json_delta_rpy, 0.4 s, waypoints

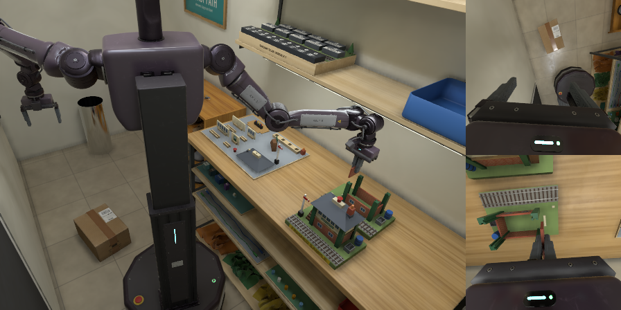R -197 -725 164, 0 -1 -100, 95 32 0, 4. L 436 460 174, 0 0 -100, 0 -100 0, 110. Base. Camera -986 87 941, 76 -28 -59, -31 -95 5

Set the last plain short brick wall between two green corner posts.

{"right": {"position": {"x": -15.9, "y": -4.5, "z": 1.4}, "rotation": {"roll": 0.5, "pitch": 0.3, "yaw": 0.0}, "grip": 0.00}, "left": {"position": {"x": 0.7, "y": 0.3, "z": -0.3}, "rotation": {"roll": -0.1, "pitch": 0.0, "yaw": 0.0}}, "base": {"forward": 0.1, "left": 0.0, "turn_left": 0.0}}
